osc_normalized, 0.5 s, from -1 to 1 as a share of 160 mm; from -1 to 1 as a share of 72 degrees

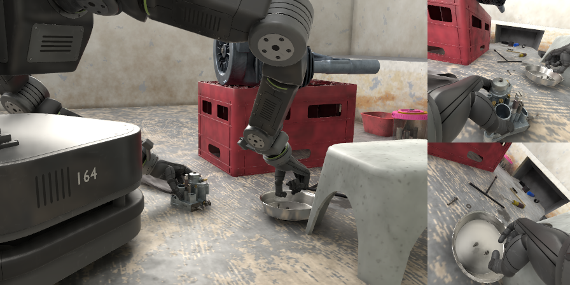R 454 -417 56, 0 -1 -100, 90 -44 1, 8, tips 14 24 91, 15 55 91, 5 36 62, -8 33 55, -18 33 50. L 422 -154 36, -15 -73 -67, -98 21 -1, 64, tips 12 -5 105, 20 -81 105, 5 -81 105, -9 -36 47, -18 -35 43. Camera -521 -758 409, 85 48 -21, 49 -87 0

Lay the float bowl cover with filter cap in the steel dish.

[-0.003, -0.001, 0.072, 0.000, 0.000, 0.000, 0.77, 0.000, -0.006, 0.006, 0.000, 0.007, 0.013, 0.000, -0.004, 0.009, 0.000, 0.000, 0.000, 0.000, 0.000, 0.000, 0.000, 0.000, 0.000, 0.000, 0.000, 0.000, -0.21, 0.007, 0.000, 0.000, 0.000, 0.000, 0.000, 0.000, 0.000, 0.000, 0.000, 0.000, 0.000, 0.000, 0.000, 0.000]
